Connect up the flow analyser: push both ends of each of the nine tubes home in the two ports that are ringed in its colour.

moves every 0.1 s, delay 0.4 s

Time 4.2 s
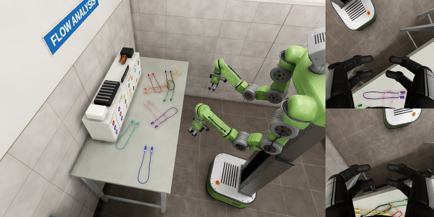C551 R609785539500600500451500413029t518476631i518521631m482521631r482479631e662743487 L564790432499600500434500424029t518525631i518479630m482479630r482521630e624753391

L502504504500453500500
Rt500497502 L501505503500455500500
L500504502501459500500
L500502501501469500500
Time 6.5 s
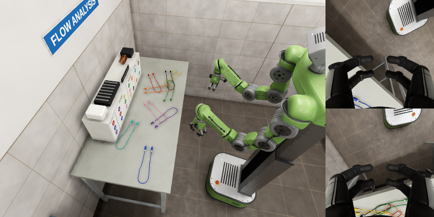C551 R608784540500600500451500413026t518479630i518521630m482521630r482479630e660743488 L564794436500600500565500424025t518521631i518479630m482479630r482521630e622756393

B543490511
B548489512
B552489513
B555488514
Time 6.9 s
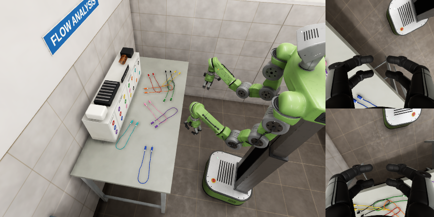C551 R593784545500600500453500412026t518479630i518521630m482521630r482479630e647743495 L552794441500600500566500425025t518521631i518479630m482479630r482521630e612756399

B557488514
B559487514
B560487515
B559487515
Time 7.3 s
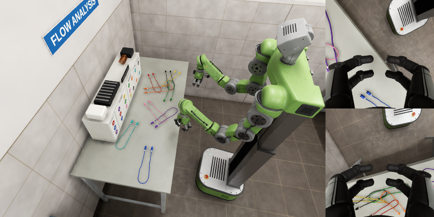C551 R570784554500600500457500410026t518479630i518521630m482521630r482479630e626743505 L533794448500600500569500428025t518521631i518479630m482479630r482521630e595756408

B559487515
B557487514
B555488514
B552488513
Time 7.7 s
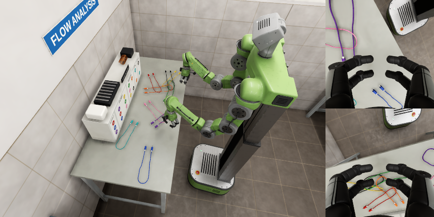C551 R543785562500600500461500408026t518479630i518521630m482521630r482479630e601743516 L510795455500600500572500431025t518521631i518479630m482479630r482521630e574757418

B549489512
B544490511
B539492510
B533492508
